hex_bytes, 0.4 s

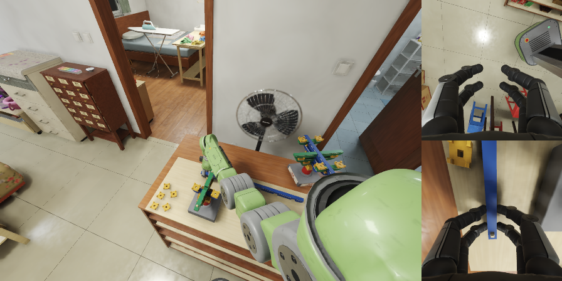R -7 819 553, 0 100 0, -31 0 -95, 12, tips 18 -14 146, 18 14 146, -18 15 146, -18 -14 146. L -575 635 -27, 0 100 0, 99 0 -14, 31, tips 18 24 146, 18 -23 146, -18 -24 147, -18 24 146. Base. Head -25 45. Camera 1680, 0 70 71, 100 0 0

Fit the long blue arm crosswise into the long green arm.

7A37E05AD800800800FF9800800800800800800800800800800800800800800800800800800BF6800800800800800800800800800800800800800800800800800
